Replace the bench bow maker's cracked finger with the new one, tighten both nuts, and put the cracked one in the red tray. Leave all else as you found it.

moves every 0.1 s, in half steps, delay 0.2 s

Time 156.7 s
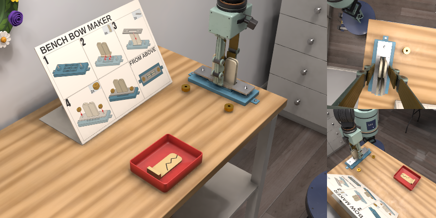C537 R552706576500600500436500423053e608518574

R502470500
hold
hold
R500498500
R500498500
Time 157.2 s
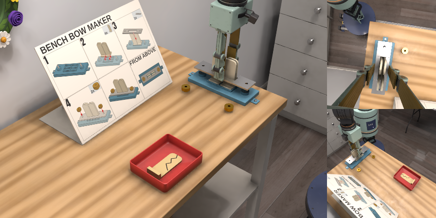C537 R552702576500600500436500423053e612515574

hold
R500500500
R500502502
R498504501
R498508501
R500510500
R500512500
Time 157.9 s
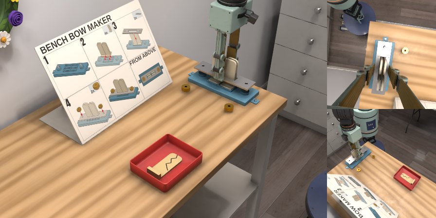C537 R552702576500600500436500423053e611515574

R500510500
R500510500
R500510500
R500512500
R500512500
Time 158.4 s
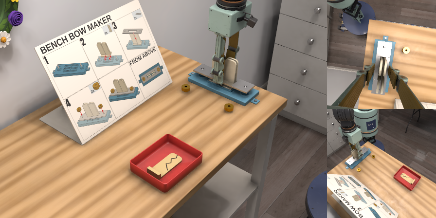C537 R552705576500600500436500423053e608517574

R500508500
hold
hold
hold
R500500500
hold
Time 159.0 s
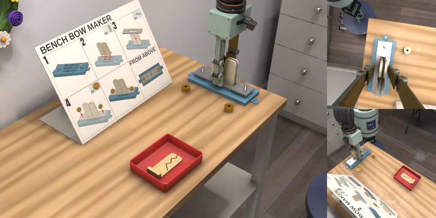C537 R552707576500600500436500423053e607518574

hold
hold
R500500500500500500510
R500500500500500500509
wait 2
R500498500
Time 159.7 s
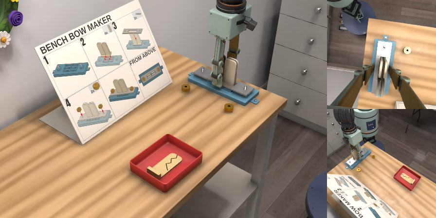C537 R552707576500600500436500423062e607518574

R498482501
R495462505
R476462521
R451478541
R428492556
R422496555
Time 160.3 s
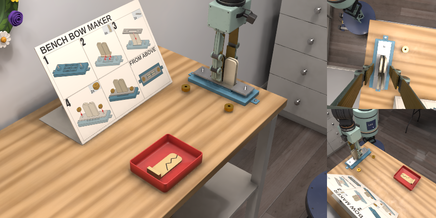C537 R549701579499600500436500423062e610516576

R424498522
R430502476
R435508438
R437516421
R453528433
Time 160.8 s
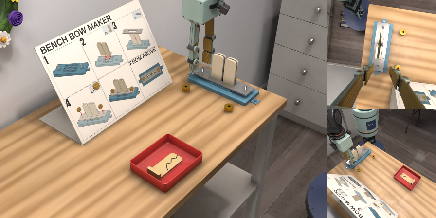C537 R531700585501600499436500423062e603522579

R471532458
R488526483
hold
hold
R502500500
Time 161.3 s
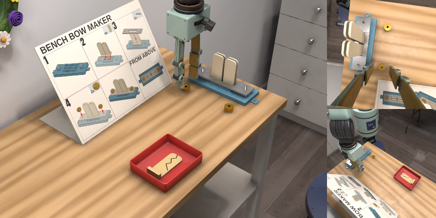C537 R521706571501600501436502423062e594530570

R500502500500500500476
R500512500500500500500
R498526500
R498532500
R500528500
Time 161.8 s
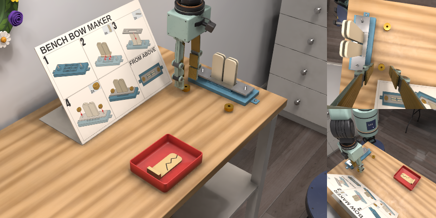C537 R521708571500600501436501423058e593531570

R502516499
R500508500
hold
hold
R500500500500500500483
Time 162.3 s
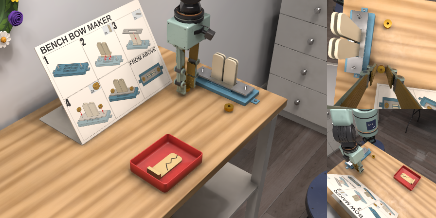C537 R521713571500600501436501423038e591533570

hold
hold
hold
hold
hold
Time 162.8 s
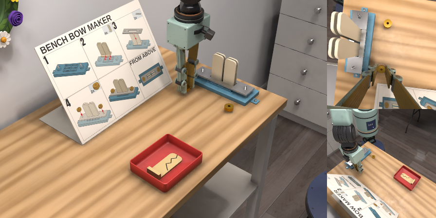C537 R521713571500600501436501423029e591533570

R500484500500492500490
R502466500500482500500
R503450503500472500500
R506448508500468500500
R513454516500466498500
R521466524500464498500
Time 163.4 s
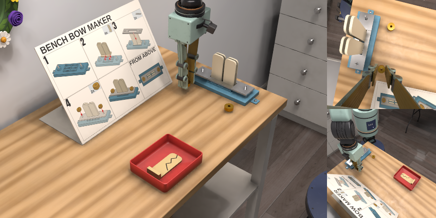C537 R521707571499600501446500416028e595530570

R529480534499464498500
R537490542498466500500
R541496549500466500500
R541498549502466499500
R538502545503466497500
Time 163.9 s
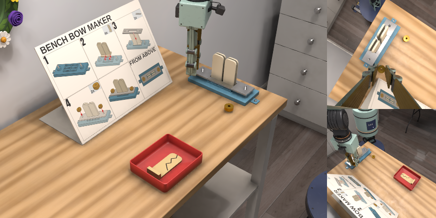C537 R527699578499600500476500403028e602523575

R534504539503470497500
R521508524500476498500
R508508510500482498500
R501508502502490499500
hold
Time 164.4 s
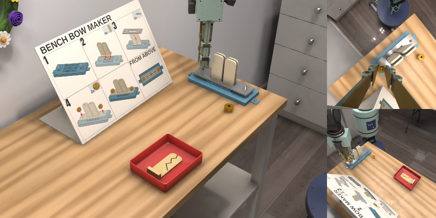C537 R536700589499600500504500400028e606520582

hold
hold
hold
R500500500
R500504500
R500508500
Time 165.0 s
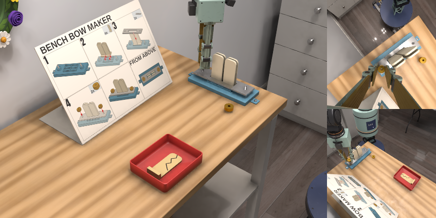C537 R536701589500600501509501400028e605521581

R500512500
R500512500
R500512500
hold
hold
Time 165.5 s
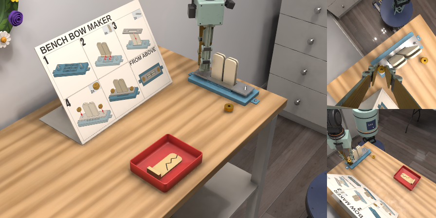C537 R536703589500600501509501400028e604522582

R500502498500532500500
R500502498500566500500
R500502498500582500500
R500502498500582500500
R500502500498580500500
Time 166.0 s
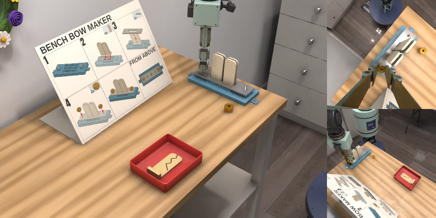C537 R536704589500600501478501402028e603522582

R500502500500554500500
R502502500500524500500
hold
hold
R500500500500500500500
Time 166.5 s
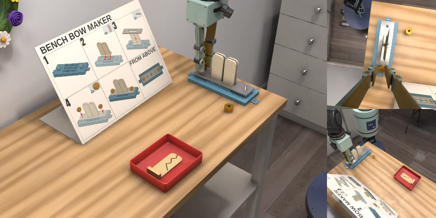C537 R536704589500600501436501423028e603522582

hold
hold
hold
R500500500500500500510
R500500500500500500509
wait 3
